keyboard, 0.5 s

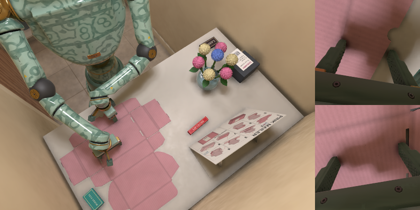R -239 1133 200, 1 100 -1, -81 0 -58, 100. L -250 1133 377, 4 100 -4, -66 6 75, 71. Base. Camera 1148, -1 94 35, 100 1 0

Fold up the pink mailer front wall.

L> d8 r1 s9 k6 e1 j7 x1
